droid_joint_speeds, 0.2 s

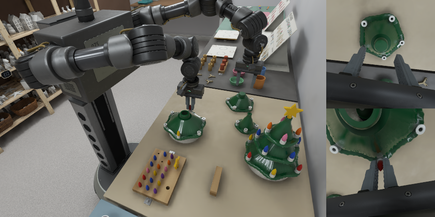R joints 103 -20 -113 80 -65 16 93, 444 119 900, 0 0 -100, -99 -15 0, 11. L joints 107 27 -126 69 -69 24 -137, 632 339 948, 0 0 -100, -100 -2 0, 56. Torso joints 718. Base. Camera 723 -514 1460, -44 64 -63, 86 51 -8

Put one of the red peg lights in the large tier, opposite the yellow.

[0.00, -0.01, -0.01, -0.02, 0.00, 0.00, -0.01, 0.81, 0.00, 0.00, 0.00, -0.01, 0.00, 0.00, 0.00, 0.49, 0.000, 0.000, 0.000, 0.00]
